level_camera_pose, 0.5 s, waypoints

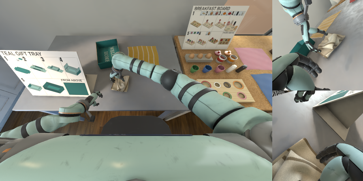R -127 567 349, 31 95 -3, -95 31 11, 68, tips 12 -1 104, 18 80 106, 3 80 105. L -232 546 192, 5 98 17, -26 18 -95, 36, tips 13 -15 104, 18 -64 105, 3 -64 105. Base. Head 0 60. Camera 1403, 0 90 43, 100 0 0
R468642337531595497405531511068t500500500i500500500m500500500 L442636298505598517474518405036t500500500i500500500m500500500 B500500500 E500500

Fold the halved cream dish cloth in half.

R471634336510599498402510514051t500510500i500491500m500490500 L442636298505599516474516405035 E499500
